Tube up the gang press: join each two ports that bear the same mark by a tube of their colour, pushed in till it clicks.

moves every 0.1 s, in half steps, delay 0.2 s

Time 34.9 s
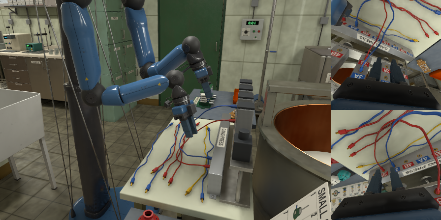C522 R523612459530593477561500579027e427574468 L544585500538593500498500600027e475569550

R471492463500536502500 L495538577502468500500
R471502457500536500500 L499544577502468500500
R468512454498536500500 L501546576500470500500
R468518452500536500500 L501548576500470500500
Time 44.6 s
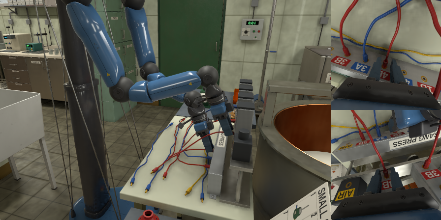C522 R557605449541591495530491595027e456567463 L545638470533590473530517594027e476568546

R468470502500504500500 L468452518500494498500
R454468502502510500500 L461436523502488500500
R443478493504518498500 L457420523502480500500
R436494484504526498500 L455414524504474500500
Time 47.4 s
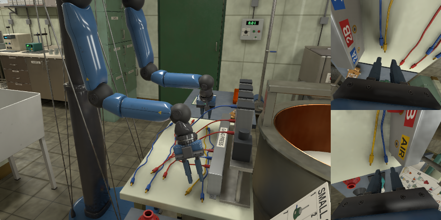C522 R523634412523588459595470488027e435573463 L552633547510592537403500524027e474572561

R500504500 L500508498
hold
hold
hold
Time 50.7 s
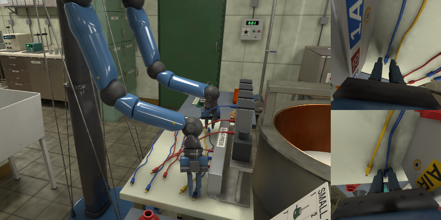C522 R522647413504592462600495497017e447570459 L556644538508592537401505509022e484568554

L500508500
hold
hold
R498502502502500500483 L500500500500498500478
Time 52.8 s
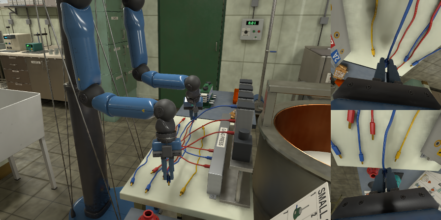C522 R497631415506597475600495504011e423574467 L532630541511593536402505518011e460574567

R415484531490488499500 L422486522500520502500
R426480535488482501500 L435482512500526502500
R456472538490478501500 L459476495502530502500
R503464538494474501500 L489470477502534502500
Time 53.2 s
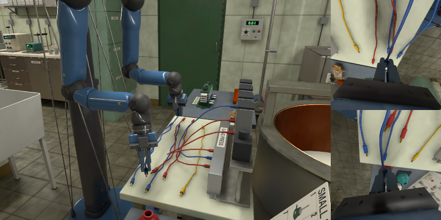C522 R478628422509594468599495513011e402571478 L513627547516593534405505532011e445573580

R539458536498472500500 L515466462500536502500
R562458533500472500500 L534466451500536502500
R570460532500474502500 L542466447500536502500
R571460534500474502500 L544464446500536500500
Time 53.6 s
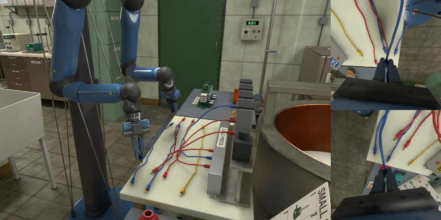C522 R475620430515593465595496532011e392568479 L509621543524593529416504555011e443572585

R569456534500474500500 L542464447500536500500
R567456534500474500500 L542466447500538500500
R567458534500472502500 L538474447500538500500
R569458534500472502500 L536484445500536500500
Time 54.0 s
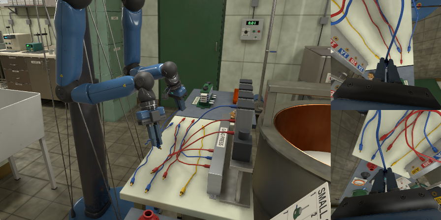C522 R491610437521593469586497550011e402571472 L519613531530593522435503576011e450573577

R570458532500474500500 L532494446502536500500
R568458532500474500500 L525504444500536500500
R567456534500472500500 L519518443500536500500
R567456534500474500500 L513532444500536500500
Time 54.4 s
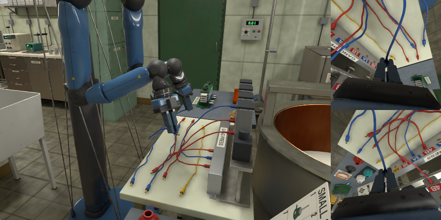C522 R506601445526593473574498567011e416574468 L526609519535593514458502591011e456574570

R568460532500474500500 L514542446500538500500
R570464528500474500500 L516548450500538500500
R571474518500474502500 L522548453500536500500
R573484507500474500500 L531548460500536500500
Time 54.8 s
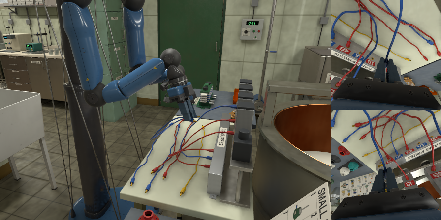C522 R521592452531593479559499581011e431573467 L530616506537593505485501599011e459574566

R572492497500476500500 L542548467500536500500
R567498490500480500500 L549550472500536500500
R559504487500482500500 L542548467500530500500
R553506487500484498500 L525544455500520500500
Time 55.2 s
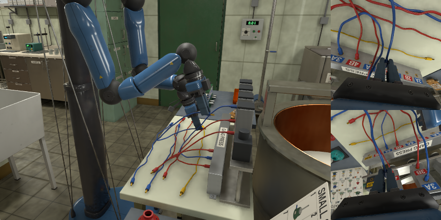C522 R537588454534593485542499591011e446570467 L537627497537593495513500599011e463573561

R541504489498488498500 L509534455500510500500
R523502493498492500500 L500520468500504500500
R510500497 L498510484
L497502494
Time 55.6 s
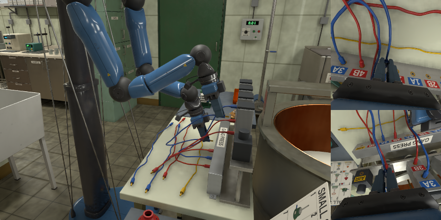C522 R549589451535593488531500595011e455567465 L543637488536593489529500596011e470571554

R500498500
hold
hold
hold
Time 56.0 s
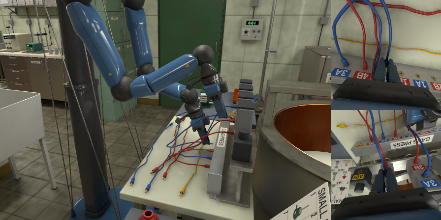C522 R550589451535593489530500596011e456567465 L543638486536593489530500595011e471571553

R510500497 L510500499
R519500494 L518502496
R525500493500500498500 L522502495500500498500
R525502493 L523500493
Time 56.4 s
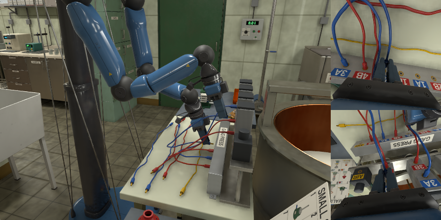C522 R551589451535593489530500595011e457566464 L544638486536593489530500595011e471571552

R523500493500500498500 L523498491500500498500
R525500491500500496500 L531498490498500496500
R533500490 L541498487497500494500
R541500487 L548498484497500492500
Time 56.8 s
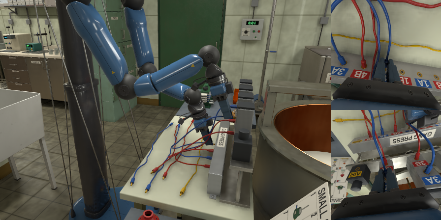C522 R555589450536593489530500595011e461565464 L546638486535593489530500595011e474570550

R544502484497500494500 L556500481
R548502484 L562500478
R548502484 L564500478
L564500478494498487500
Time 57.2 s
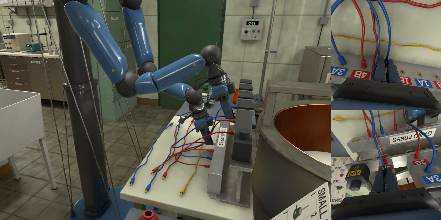C522 R556589449535593489529500596011e464563463 L546638486534594490530499595011e476569548

hold
hold
hold
hold
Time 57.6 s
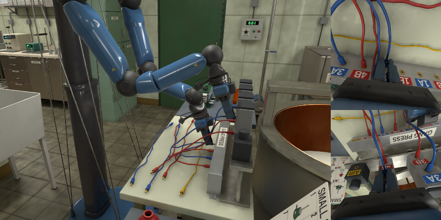C522 R557589449534593489529500596011e465562463 L546638486533594490530499595011e477568548

L529498490
L496498499494500487500
L486504504500500500500
R543502487 L494506503506500515500
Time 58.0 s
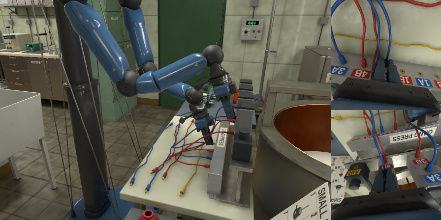C522 R557589449534593489529500596011e465562463 L547638485535593489530500595011e476569549

R537502487 L511506495504500514500
R529502490499500488500 L517508492503500508500
R519500494499500490500 L521508493
R510500499 L522504495
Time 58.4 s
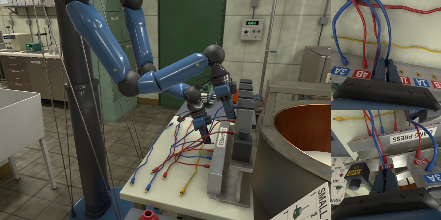C522 R557589449533594489529501596011e465563463 L544637486532594490530500595011e474570550

R500500500499500494500 L516502496
R494500503 L518502496
R492500503
hold
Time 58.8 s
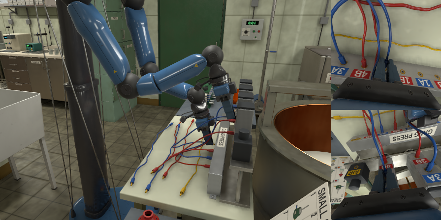C522 R557589449535593489529500596011e463564463 L547638485530595491530500595011e476569548

hold
R496500502500500504516 L504502500
R500500500 L490502503497498494500
R502500500 L486502504497498492500
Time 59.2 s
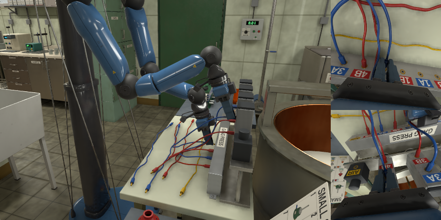C522 R557590449537592489529499596011e462564463 L547638485529595491530500595011e476569548

L494496501497500490500
L506496497
L514500496500500498500
L517500494
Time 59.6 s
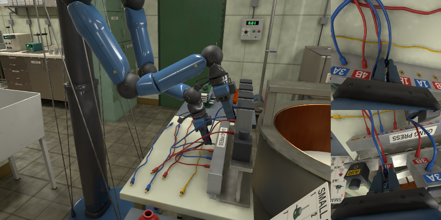C522 R557589449536593489529500596025e463564463 L545637486535593489530500596011e473570551

L515498494
L514496496
hold
hold
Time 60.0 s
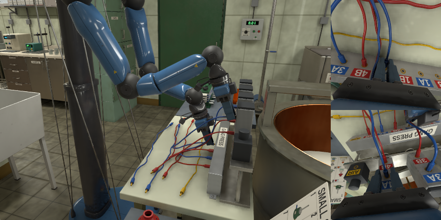C522 R558590449536593489529500596027e463564463 L547638485535593489530500596011e474569550

hold
hold
hold
R502502500
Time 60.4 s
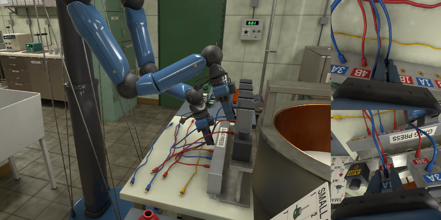C522 R557589449536593489529500596027e463564463 L548638485534593489530500595011e475569549

hold
R504502500
hold
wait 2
L515498494
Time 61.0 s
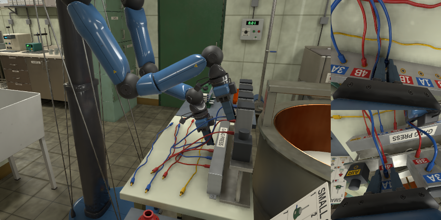C522 R558590449536593489529500596027e463564463 L548638485534593489530500595011e475569549

L521498493497500494500
L525498493
R502502500 L529498490497500492500
L533498490
L537498487
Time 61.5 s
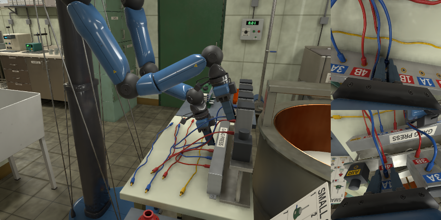C522 R557589449536593489529500596027e463564463 L549638485535593489530500595011e475569549

hold
L535498490497498492500
hold
hold
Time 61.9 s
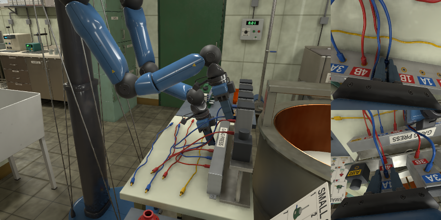C522 R556589449536593489529500596027e463564463 L549638484535593489530500595011e476568548

L514498496
L500498500497500492516
L498498500
hold
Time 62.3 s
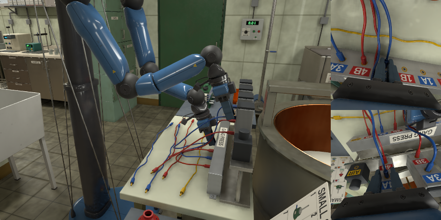C522 R557589449536593489529500596027e463564463 L550638484536593489530500595011e476569548

hold
hold
hold
R500498500 L498498500
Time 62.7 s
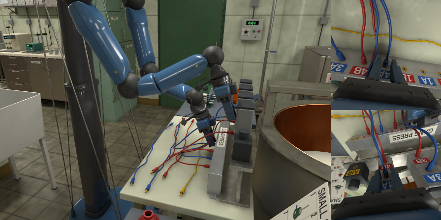C522 R558590449535593489529500596027e463564463 L550638484538592488530500595027e475569549

R492486503 L490488503
R478474505500502500500 L483474506
R458470505500510500500 L471454512500496500500
R440472501500520500500 L460438515500490500500
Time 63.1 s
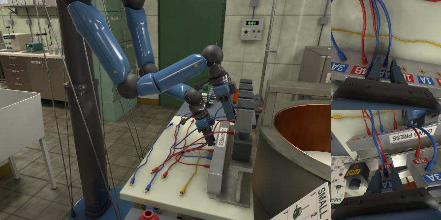C522 R557589449535593489529500596027e463564463 L549637484539591488530500595027e473570550

R427482497500530500500 L454424520500484500500
R425494493500536500500 L455416524500478500500
R426504491500538500500 L458418531500474502500
R428508489500538500500 L461424543502472502500
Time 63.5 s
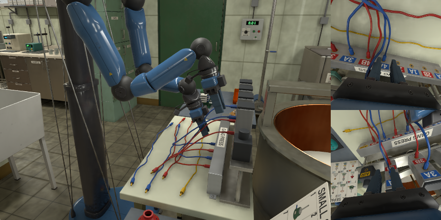C522 R545583449534593485542500591027e456567465 L541624488539591490523500597027e468572555

R432514490498538502500 L473446560502468502500
R436520490498538502500 L485472576500464502500
R440528491500536500500 L497494589500462502500
R444534491500536500500 L504508596502464500500
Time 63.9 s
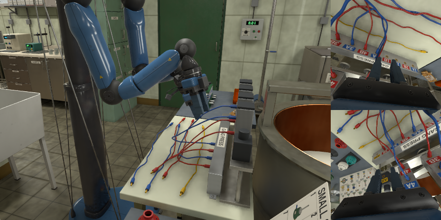C522 R529585447528593475567500575027e444571466 L533608497540592499502500600027e463573560

R448542490500538502500 L508514598502464500500
R452548490500538500500 L508514598500464502500
R456554489500538500500 L508514598500464502500
R456556489500538500500 L506516596500464500500
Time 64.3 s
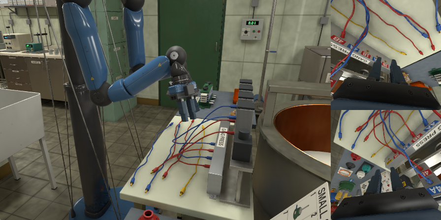C522 R517592445520593468585500553027e434573467 L533609517538592510475500597027e458574568

R456556489500536500500 L506516596500464500500
R459556491500536500500 L506514598502464500500
R461556493500538502500 L506514596502464500500
R465558492500538500500 L507518592500464500500
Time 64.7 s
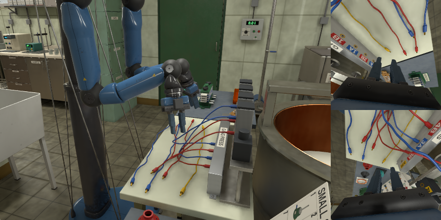C522 R507604442510593464596500527027e425574468 L535612539533592519450501586027e451574573

R473560493500536500500 L506528580500464500500
R477562495500536500500 L504538566502464500500
R484564498500538500500 L502554546502466500500
R488564499500538500500 L499568528500466500500
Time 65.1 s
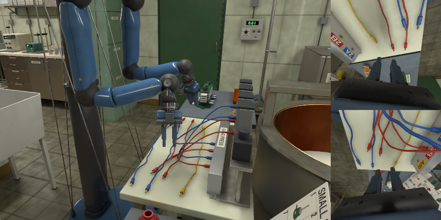C522 R500617441499593463600500498027e421574468 L536617559526593527428501569027e448573573

R494562501500536500500 L500572514500468500500
R496558502500532500500 L499568506500474500500
R498540502500522500500 L498546500500482500500
R498520500500512500500 L498522500500490500500
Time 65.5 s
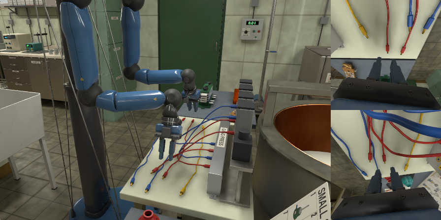C522 R497632441488593464595500470027e424574468 L536631566518593533413500548027e450574572

R500506500 L498508500
hold
hold
R500500500
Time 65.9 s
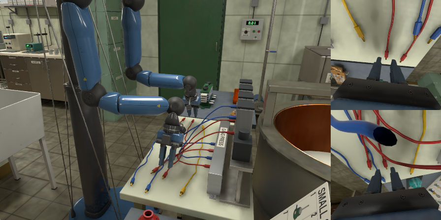C522 R496638441484593466591500459027e427574467 L536638566515593535408500540027e452574571

R500504500500498500495 L500502500500500500495
R498516502500494500500 L500514500500492500500
R498528502500490500500 L500528500500486500500
R498536502500492500500 L500534500500488500500
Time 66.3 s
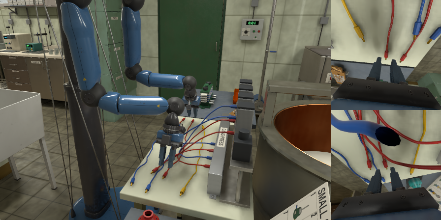C522 R496638441485593465592500460027e426574467 L536638566515593535408500540027e452574571

R498536500502496500500 L500536500500492500500
R500528500 L500530498
R500518500 L500520498
R500508500 L500508500
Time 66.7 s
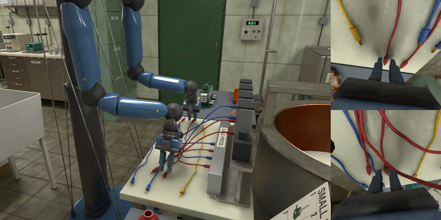C522 R496645441486593465594501465022e426574467 L536645566512593536405500532022e455574570

hold
R498502500
R498502500500498500478 L500500500498500500478
hold
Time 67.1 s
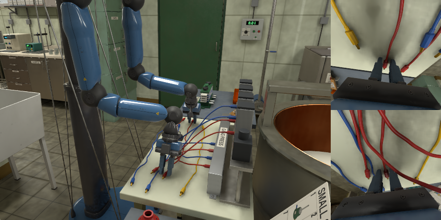C522 R496648441487593465594500465022e427574467 L536648566512593536405500532022e455574570

L500500500500500500500
hold
hold
hold
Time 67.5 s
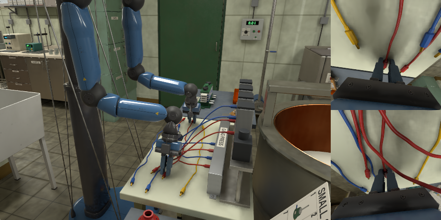C522 R496648441487593465594500466011e426574467 L535648566512593535405500532012e455574570

R498500500 L500498500
R496492500 L496490500
R492480503 L492476503
R489462505 L484456504
R481448506 L475442507500502500500
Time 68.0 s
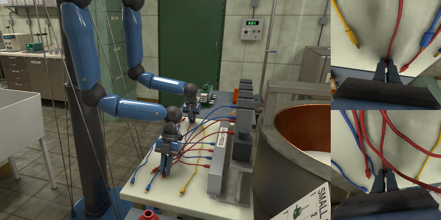C522 R496647441487593465594500466011e426574467 L535647566512593535405500532011e455574570

R469442510 L461438511500506500500
R459444513498496500500 L449444514500510500500
R448452517498492500500 L438456518500516498500
R438464520500490500500 L434470518500520498500
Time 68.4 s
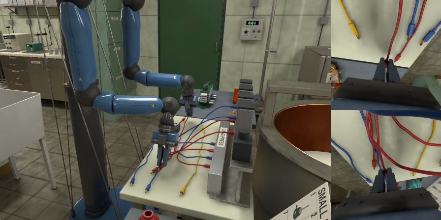C522 R492637443487593465594500466011e420574468 L530635568513593535406500534011e447573573

R441470527500484498500 L447478511500526498500
R456472536500478498500 L468482500500530498500
R491470545500472498500 L491488489500530496500
R529470553500466498500 L509492479498530496500
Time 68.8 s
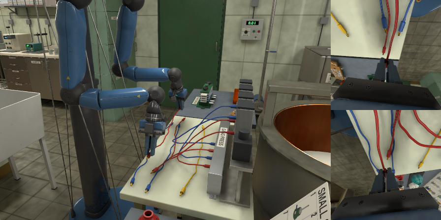C522 R479628448491593464597499474011e405572468 L517628571519593532412502548011e431570579

R557470555500464496500 L523494473498530498500
R571470556501464496500 L531494470498530498500
R573468555501462496500 L534494468496532499500
R572468558501462496500 L534494468496532499500
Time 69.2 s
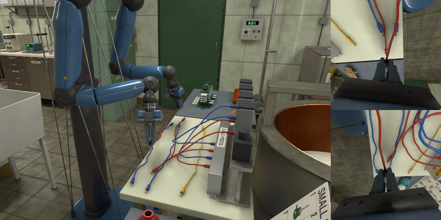C522 R483621458503592462600496499011e404572464 L518625567528592525426504567011e427568581

R572470558501462496500 L534494468498530496500
R571470556501464496500 L534494466498530496500
R571470556501464496500 L534496466496530499500
R572470558503462496500 L536494465496530499500
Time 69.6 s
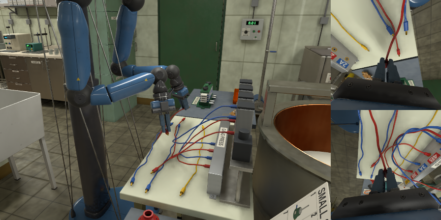C522 R499614471516592465596494527011e416574466 L526624560535592516444507582011e431570580

R572470558504462498500 L536494465496530499500
R572470558504464498500 L534496466496530499500
R574472557503464496500 L534500466496532499500
R574478557503462496500 L536502465496532499500
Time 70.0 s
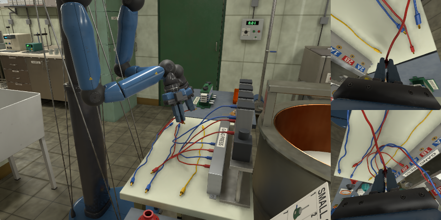C522 R515608484527592473584491553011e428574470 L533623552538592505464510593011e436571577

R576486557503462496500 L534506466496530500500
R577492555504462498500 L534512466498530500500
R583496548504464498500 L536520463496530499500
R588502542504466498500 L536526463496530499500
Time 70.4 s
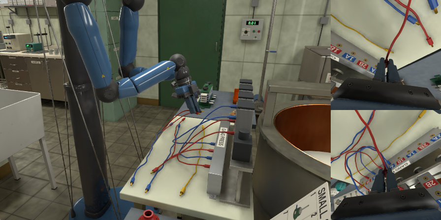C522 R532603496536592484566487574011e440572476 L541624544538592493487513598011e443573574

R586506530504470498500 L536534463496530500500
R585508518504474498500 L536538463496530500500
R582510510504476498500 L532538466496528500500
R573508503502480498500 L527536471498524500500
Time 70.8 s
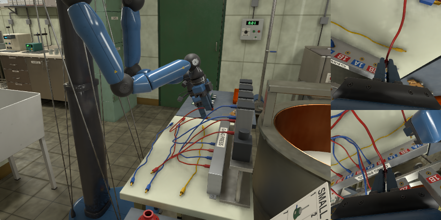C522 R550604506539592496545485588011e454567480 L549630536536592482510515598011e452574571

R553506502502486500500 L518524482498516500500
R530504500502492500500 L511512491498510500500
hold
R500498500
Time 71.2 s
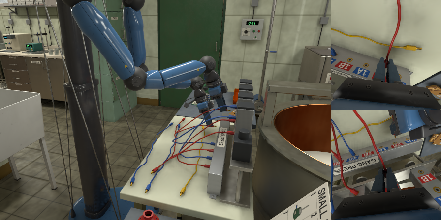C522 R566605507540592504530483594011e467561482 L555637530531591474528517595011e461574569

hold
L498500498
L500500498
hold
